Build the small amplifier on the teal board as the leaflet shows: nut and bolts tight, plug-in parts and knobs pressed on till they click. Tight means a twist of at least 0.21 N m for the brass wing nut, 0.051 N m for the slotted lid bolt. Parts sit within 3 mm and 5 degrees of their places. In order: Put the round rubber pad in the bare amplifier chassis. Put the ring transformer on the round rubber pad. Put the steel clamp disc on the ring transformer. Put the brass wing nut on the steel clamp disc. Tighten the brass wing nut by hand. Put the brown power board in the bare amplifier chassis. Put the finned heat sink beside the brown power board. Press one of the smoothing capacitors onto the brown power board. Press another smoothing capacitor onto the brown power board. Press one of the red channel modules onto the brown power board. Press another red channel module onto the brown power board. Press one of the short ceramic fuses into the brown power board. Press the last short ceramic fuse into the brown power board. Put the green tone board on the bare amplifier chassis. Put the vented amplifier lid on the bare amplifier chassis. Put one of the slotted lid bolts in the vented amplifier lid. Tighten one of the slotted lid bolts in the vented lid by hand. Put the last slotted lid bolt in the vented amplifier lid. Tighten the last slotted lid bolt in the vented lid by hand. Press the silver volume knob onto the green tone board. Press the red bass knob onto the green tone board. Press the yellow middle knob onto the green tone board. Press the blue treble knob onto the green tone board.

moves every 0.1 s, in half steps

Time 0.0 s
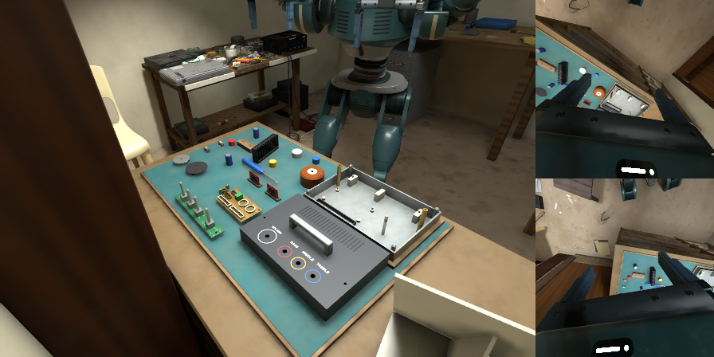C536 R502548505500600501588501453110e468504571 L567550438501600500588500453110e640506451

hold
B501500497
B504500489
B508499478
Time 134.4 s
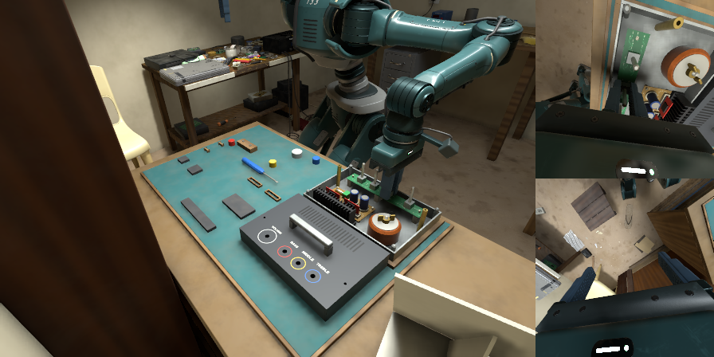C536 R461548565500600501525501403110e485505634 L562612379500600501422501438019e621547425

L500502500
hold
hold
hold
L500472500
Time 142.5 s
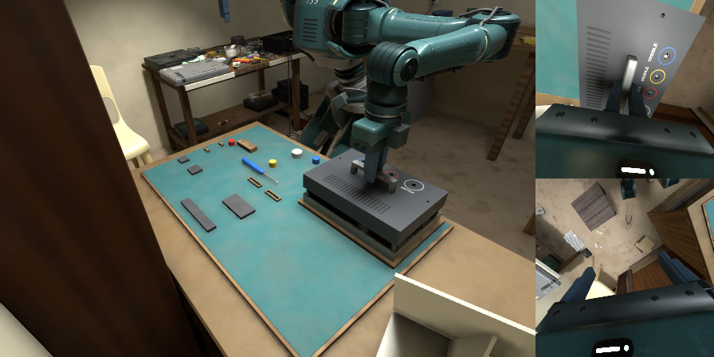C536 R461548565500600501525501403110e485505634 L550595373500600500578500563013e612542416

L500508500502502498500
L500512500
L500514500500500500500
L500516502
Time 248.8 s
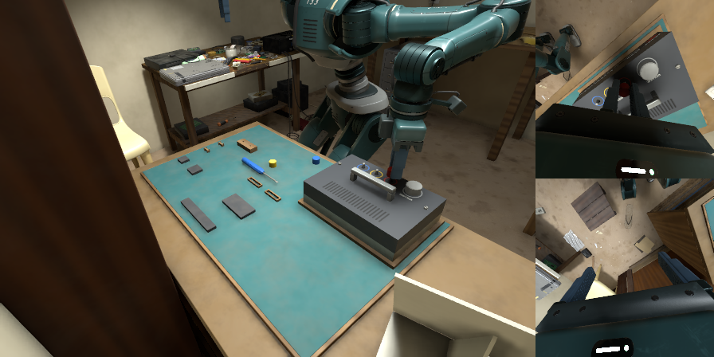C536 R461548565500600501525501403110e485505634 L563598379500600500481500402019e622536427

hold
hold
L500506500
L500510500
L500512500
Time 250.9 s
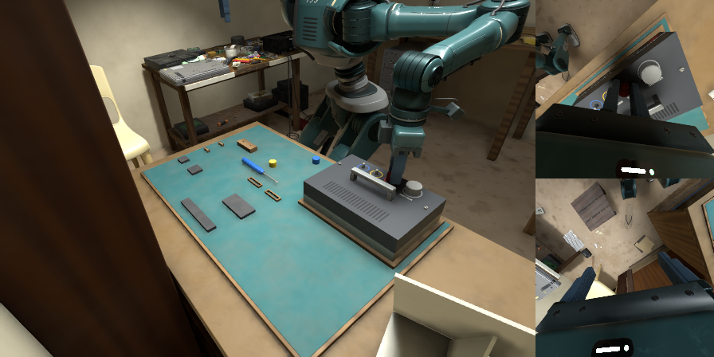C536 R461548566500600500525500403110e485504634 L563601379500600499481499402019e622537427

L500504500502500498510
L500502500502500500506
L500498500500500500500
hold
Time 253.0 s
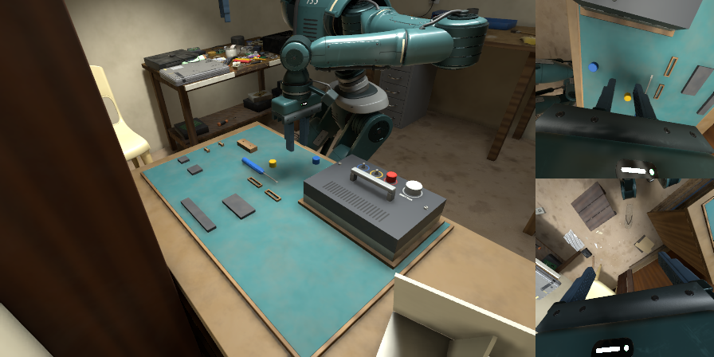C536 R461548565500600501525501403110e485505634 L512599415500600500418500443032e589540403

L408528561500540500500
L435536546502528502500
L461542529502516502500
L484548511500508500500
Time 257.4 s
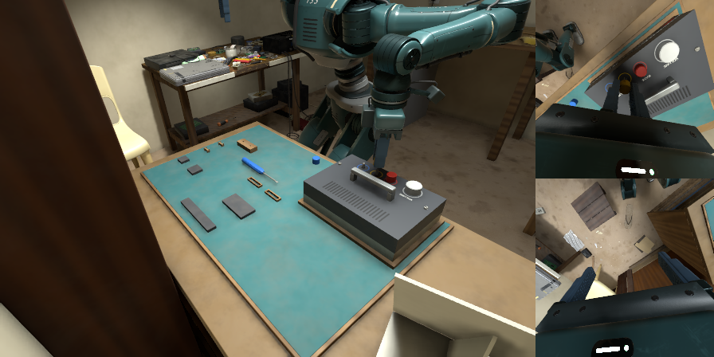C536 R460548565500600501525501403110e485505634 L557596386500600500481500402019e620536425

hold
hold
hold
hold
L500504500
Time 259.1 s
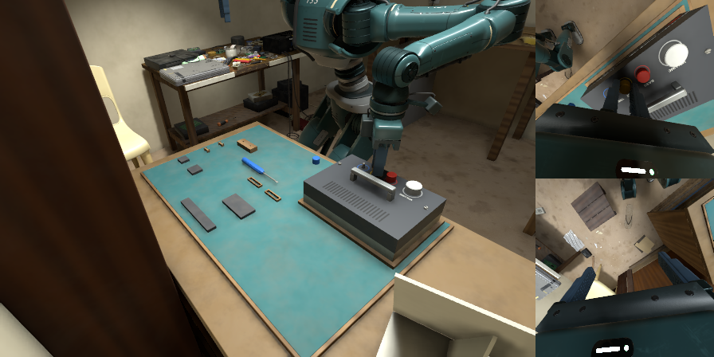C536 R461548565500600501525501403110e485505634 L557601387500600500481500402019e620536425

L500516500
L500518500
L500518500
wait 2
L500510500
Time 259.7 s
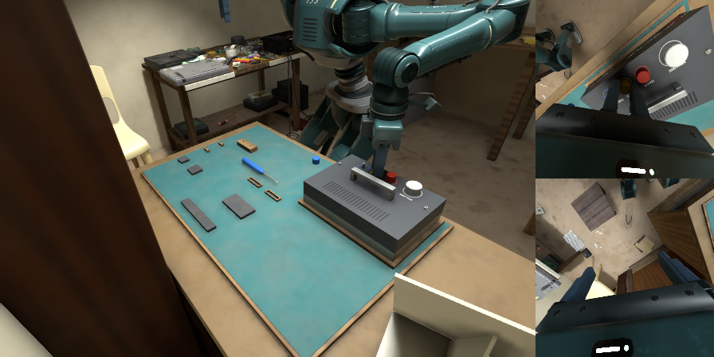C536 R461548566500600501525500403110e485505634 L557601387500600500481500402019e620536425

L500504500502500500510
L500502500500500500506
hold
hold
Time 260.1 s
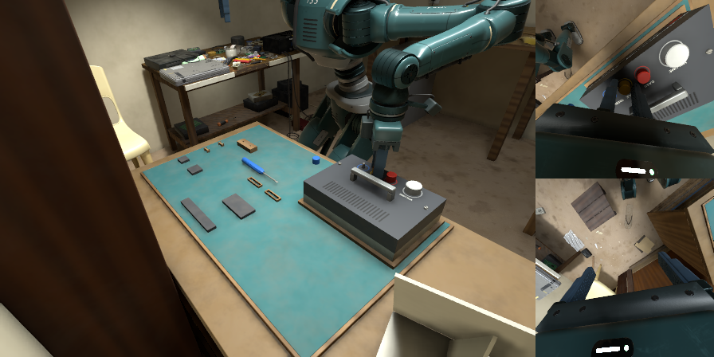C536 R461548565500600501525501403110e485505634 L557601387500600500481500402025e620536425

hold
hold
L500474500e502504502
L496450506500502500507
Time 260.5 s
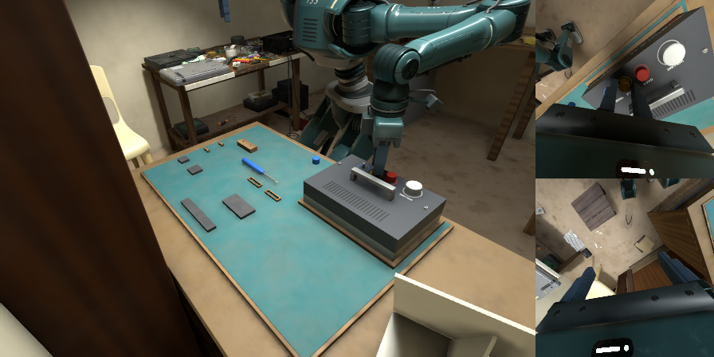C536 R461548565500600501525501403110e485505634 L557599386500600500481500402025e620536425

L481452527500514500500
L462472553500528500500
L446500576500540500500e486502486
L435524590500548500500e479508475
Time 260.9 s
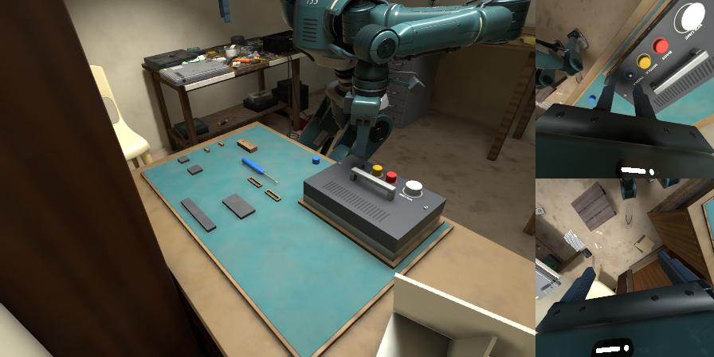C536 R461548565500600501525501403110e485505634 L548594399500600499460499409032e620536424

L431534594502550500500e465510463
L433536594502550500500e457506457
L435536590500546500500e446506450
L441538584500542500500e436508448
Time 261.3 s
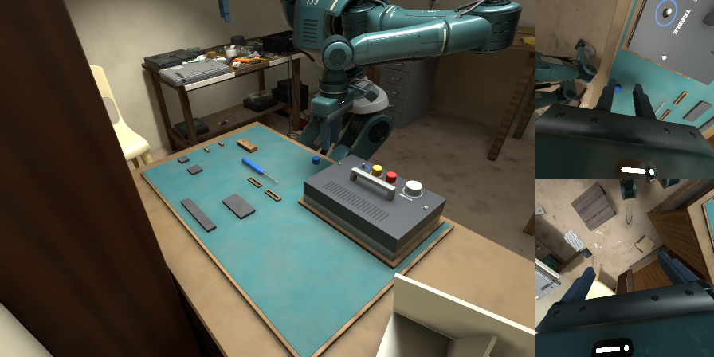C536 R461548565500600501525501403110e485505634 L534601418500600499430500428032e610537416

L456538561502532500500e445508458
L475540537502520500500
L487544518
L496542506500502502500
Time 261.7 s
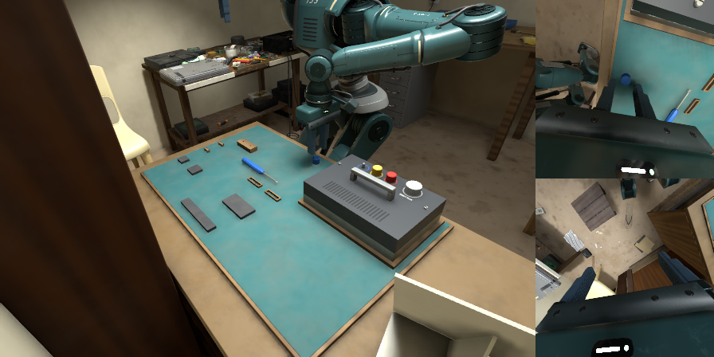C536 R461548565500600501525501403110e485505634 L529609425501600500422501438032e601538409

L500528500
hold
hold
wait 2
L498510498
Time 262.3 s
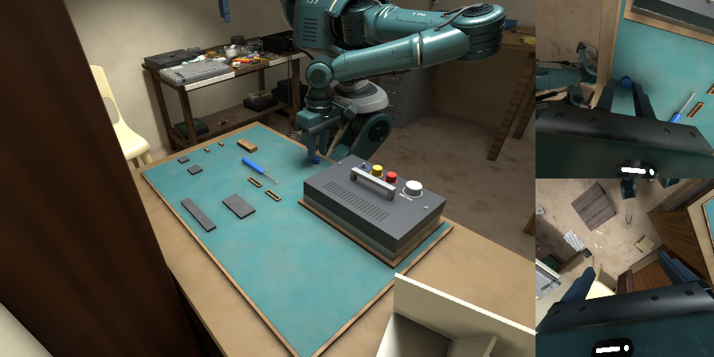C536 R461548565500600501525501403110e485505634 L529613425500600500422500438032e600538409

L496520498
L496524498
L500520500
L500512500
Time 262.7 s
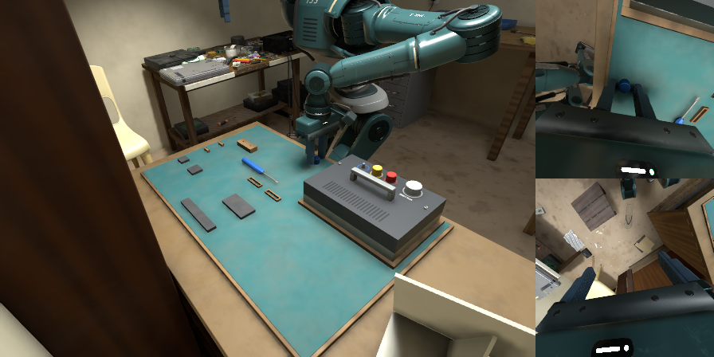C536 R461548565500600501525501403110e485504634 L529617425500600500422500438032e598538407

L500504500
hold
L500500500500500500477
hold
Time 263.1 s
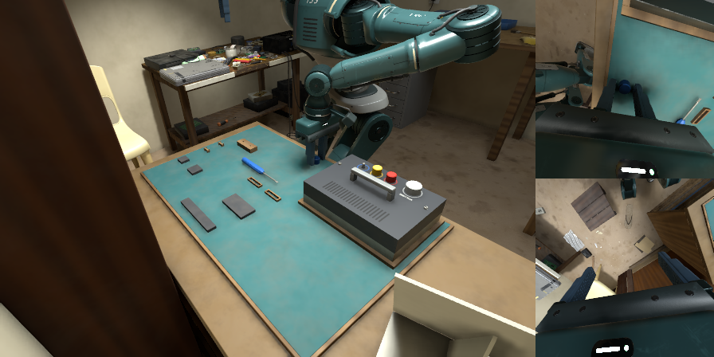C536 R461548565500600501525501403110e485504634 L529617425500600500422500438031e598538407

L500500500
hold
hold
hold
L502470498
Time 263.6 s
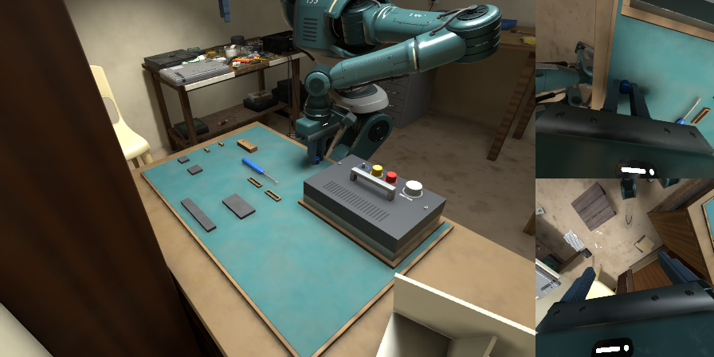C536 R461548565500600501525501403110e485505634 L529617425500600500422500438019e598538407

L506442492500496500500
L521428469500480500500
L542428443500462498500e567498544
L557432420500450500500e570500554
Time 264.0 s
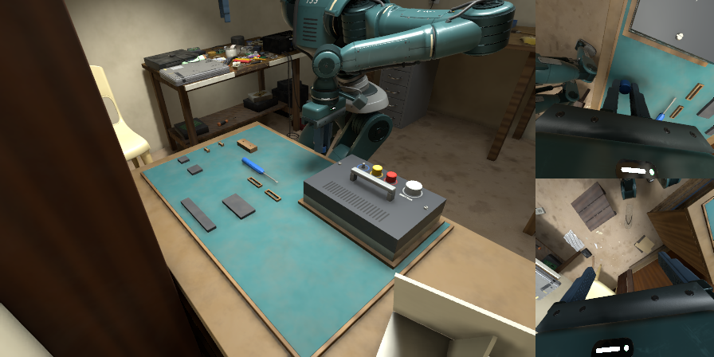C536 R460548565500600501525501403110e485505634 L533604419500600500431500427019e607537413

L565438410500444500500e558500552
L567440404500440500500
L565448410500442498500
L550474430500456498500
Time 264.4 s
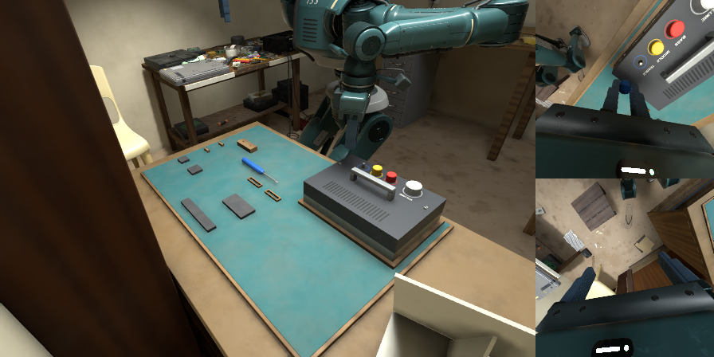C536 R461548565500600501525501403110e485505634 L547591400500600500467500406019e618536423

L533508453500470500500
L517534477500484500500e508506506
L506544492
L500530500
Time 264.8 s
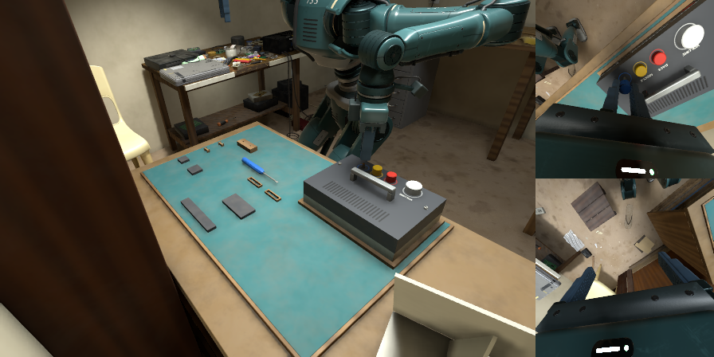C536 R461548565500600501525501403110e485505634 L551596393500600500480500402019e619536424

L500512500
hold
L500500500
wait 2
L498504500
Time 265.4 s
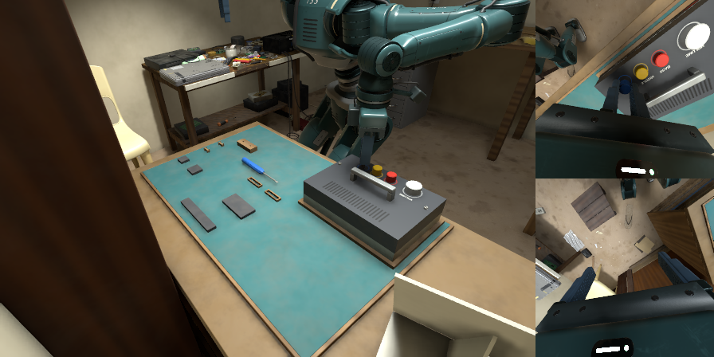C536 R461548565500600501525501403110e485505634 L551598393500600500480500402019e619536424

L498510500
L500512500
L500510502
L500510502
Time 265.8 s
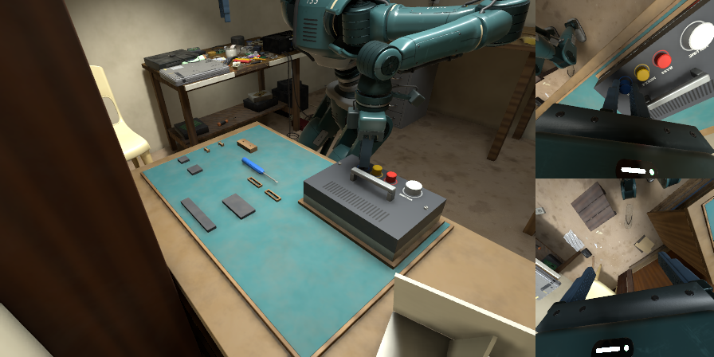C536 R461548565500600501525501403110e485505634 L551599394500600500480500402019e619536424

L500510500
L500506500
L500504500
L500504500
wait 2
L500508500
L500512500
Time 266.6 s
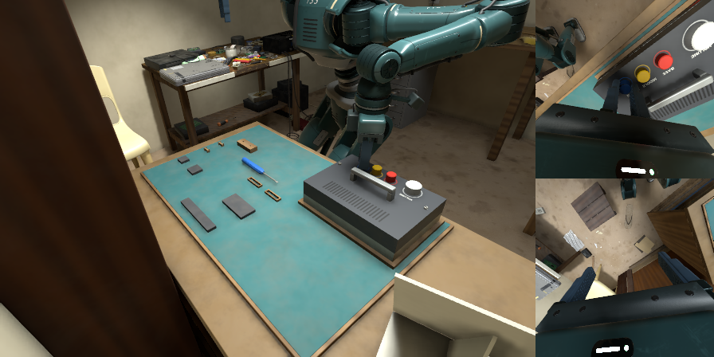C536 R461548565500600501525501403110e485505634 L551601393500600500480500402019e619536424

L500516500
L500518500
L500518500
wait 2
L500510500
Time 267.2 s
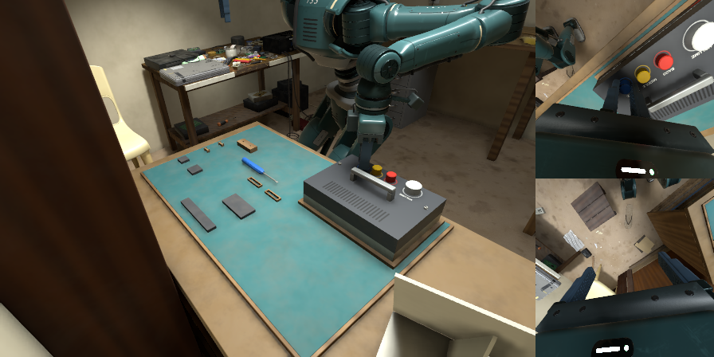C536 R461548566500600501525500403110e485505634 L551601394500600500480500402019e619536424

L500504500500500500510
L500502500500500500506
hold
hold
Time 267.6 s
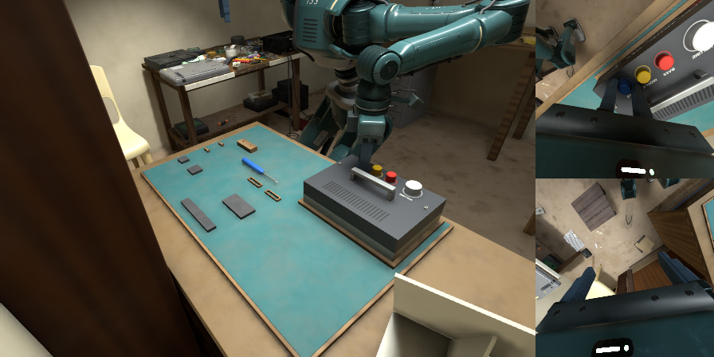C536 R461548565500600501525501403110e485505634 L551601394500600500480500402025e619536424

hold
hold
L500480500e502504502
L500458500e502506502
L500446500
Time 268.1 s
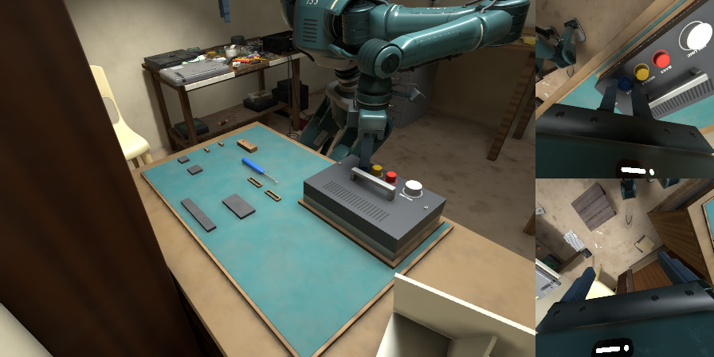C536 R461548565500600501525501403110e485505634 L551598393500600500480500402025e619537424

L500444500
L500442500
L500438500500500500540
L500430500500500500540
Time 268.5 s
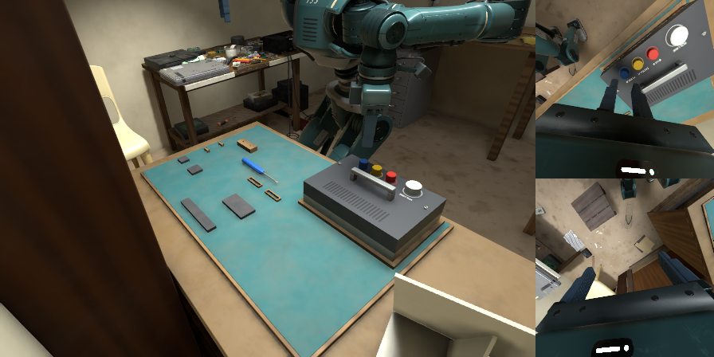C536 R461548565500600501525501403110e485505634 L551584393500600500480500402026e619535424

L500424500500500500540e492472498
L500430500502500498534e492458500
L500442500e494460502
L500468500500500500500e496478502
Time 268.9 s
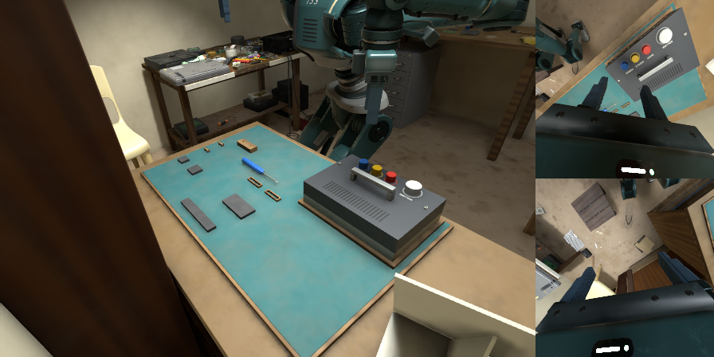C536 R461548565500600501525501403110e485505634 L551570393500600500480500402062e618528424

Le500494502
L500500500
hold
hold
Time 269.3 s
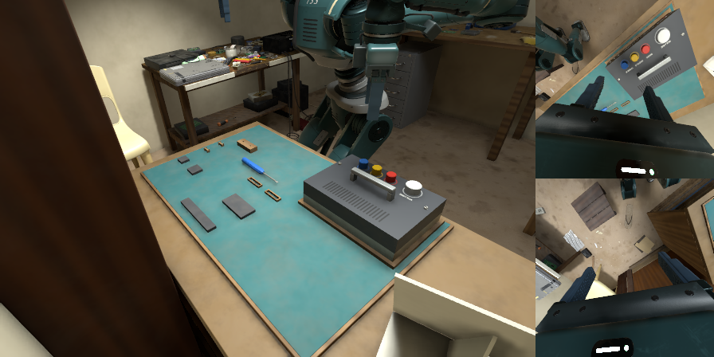C536 R461548565500600501525501403110e485505634 L551568393500600500480500402069e618528425

hold
hold
hold
hold
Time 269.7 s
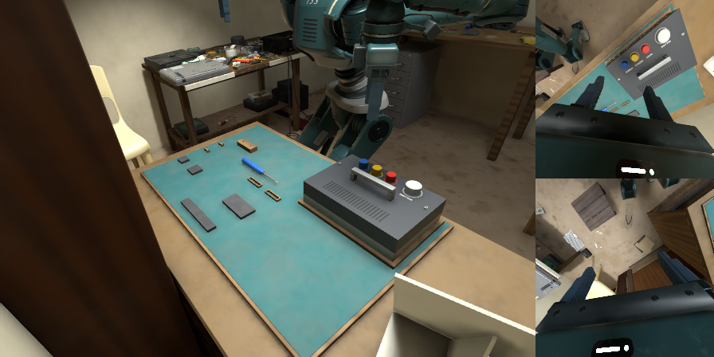C536 R461548565500600501525501403110e485505634 L551568393500600500480500402069e618528425

hold
hold
hold
hold
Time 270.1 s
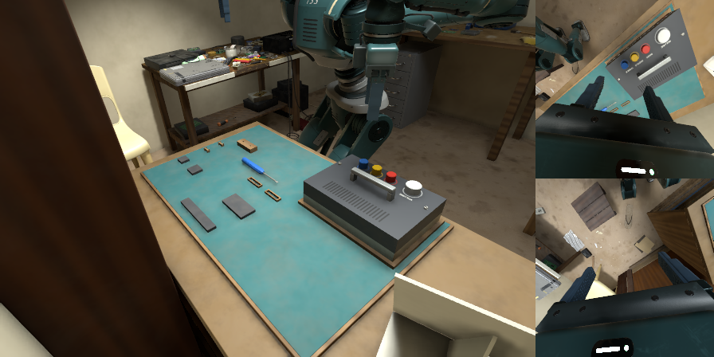C536 R461548565500600501525501403110e485505634 L551568393500600500480500402069e618528425

done
